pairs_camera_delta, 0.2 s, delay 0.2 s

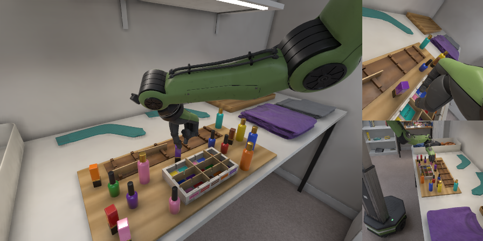R 5 69 524, 2 90 44, 64 -35 69, 6, tips 15 32 124, 15 62 125, 6 44 74, -10 40 66. Base. Camera 418, 3 -89 -45

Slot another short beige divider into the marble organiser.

position x=-17 y=-4 z=+11 rotation rx=-0.6 ry=-17.6 rz=-5.0 grip=-1 thumb thumb_x=+0 thumb_y=+0 thumb_z=+0 index index_x=+0 index_y=+0 index_z=+0 middle middle_x=+0 middle_y=+0 middle_z=+0 ring ring_x=+0 ring_y=+0 ring_z=+0 | base forward=+0 left=+0 turn_left=+0.0
